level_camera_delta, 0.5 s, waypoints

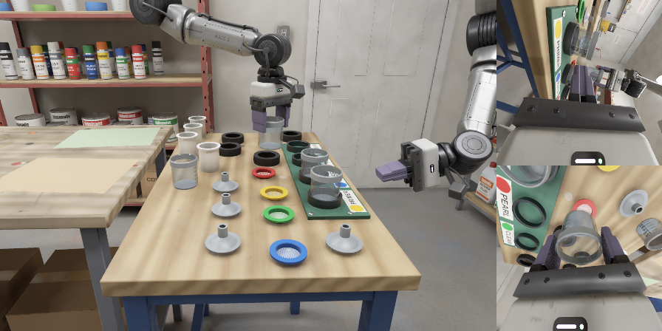R 56 209 794, 0 100 0, -76 0 -65, 66. L 289 278 640, -97 25 -3, -25 -97 -1, 0. Base. Camera 1210, 0 37 93, 100 0 0

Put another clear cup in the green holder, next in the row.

R591520561500500500495 L500500500500500500501 B500500500
